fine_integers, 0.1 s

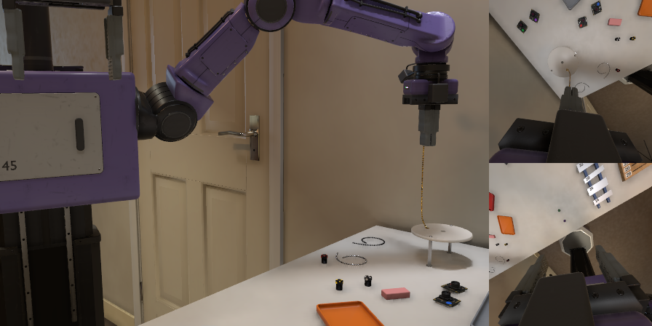R 423 23 1184, 0 0 -100, 0 -100 0, 94. L 309 724 1055, 0 1 -100, -38 -92 -1, 1. Base. Camera 1008 -32 1156, -89 43 -15, 43 90 -1
42298,2271,118382,-31413,-5,10,9400,30899,72445,105490,-30747,6130,5,85,0,0,0

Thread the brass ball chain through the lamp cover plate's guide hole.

42294,2260,118383,-31411,-4,8,9400,31308,72833,105463,-30750,6131,5,37,4,0,0
